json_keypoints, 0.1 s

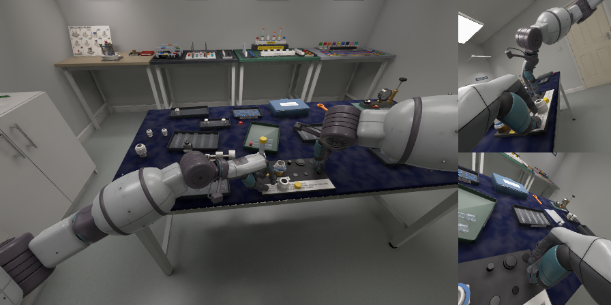R 729 -346 41, 0 0 -100, 76 -65 0, 13, tips 21 40 154, 34 73 155, 9 74 154. L 639 -141 36, 5 -58 -81, -41 73 -54, 0, tips 21 -44 153, 24 -73 155, 9 -54 93. Base. Head -1 40. Camera 255 -2 500, 76 -2 -65, -2 -100 0
{"right": {"points": [728.8, -346.0, 161.3, 716.1, -335.1, 41.3, 741.0, -356.4, 41.2], "thumb": [21.5, 40.2, 153.5], "index": [33.5, 72.9, 155.0], "middle": [8.9, 74.0, 154.4]}, "left": {"points": [632.6, -71.4, 133.9, 634.6, -133.4, 30.7, 642.7, -148.1, 41.6], "thumb": [21.4, -43.5, 153.0], "index": [23.9, -73.5, 154.8], "middle": [8.9, -54.4, 92.8]}, "base": [0.0, 0.0, 0.000], "head": [-0.023, 0.703]}

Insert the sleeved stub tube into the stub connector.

{"right": {"points": [730.0, -346.1, 159.9, 722.0, -339.3, 39.9, 737.2, -352.3, 39.8], "thumb": [21.6, 41.4, 153.4], "index": [33.4, 71.7, 154.7], "middle": [8.9, 70.4, 154.2]}, "left": {"points": [634.2, -71.9, 124.6, 631.6, -126.3, 15.8, 647.8, -155.4, 37.1], "thumb": [17.2, -23.8, 155.9], "index": [23.5, -73.6, 154.8], "middle": [8.9, -54.4, 93.0]}, "base": [-0.1, -0.1, 0.000], "head": [-0.026, 0.704]}
